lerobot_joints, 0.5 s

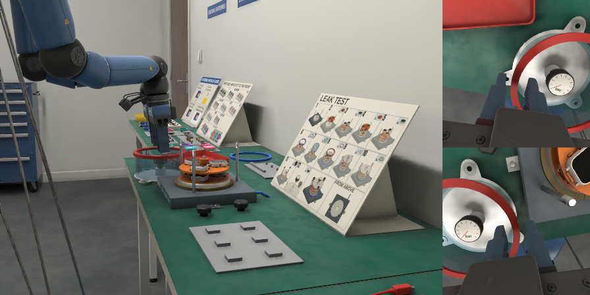R joints -42 12 79 -6 -89 44, 422 62 108, 10 -5 -99, -4 -100 4, 27. L joints -2 -5 99 -2 -88 1, 428 210 105, 11 3 -99, -3 -100 -4, 27. Torso joints 842. Base. Camera 174 -1214 342, 31 93 -18, 95 -31 1
{"right_j1.pos": -42.0, "right_j2.pos": 12.1, "right_j3.pos": 79.4, "right_j4.pos": -5.7, "right_j5.pos": -89.1, "right_j6.pos": 43.9, "right_grip.pos": 29, "left_j1.pos": -2.2, "left_j2.pos": -5.0, "left_j3.pos": 99.1, "left_j4.pos": -2.1, "left_j5.pos": -88.1, "left_j6.pos": 0.5, "left_grip.pos": 28, "t1.pos": 842.0, "forward.pos": 0.0, "left.pos": 0.0, "turn_left.pos": 0.0}

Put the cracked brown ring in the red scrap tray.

{"right_j1.pos": -30.3, "right_j2.pos": 8.5, "right_j3.pos": 94.1, "right_j4.pos": -3.5, "right_j5.pos": -100.1, "right_j6.pos": 31.5, "right_grip.pos": 0, "left_j1.pos": -12.6, "left_j2.pos": 2.1, "left_j3.pos": 96.7, "left_j4.pos": -2.2, "left_j5.pos": -95.2, "left_j6.pos": 10.2, "left_grip.pos": 0, "t1.pos": 842.0, "forward.pos": 0.1, "left.pos": 0.1, "turn_left.pos": 0.0}
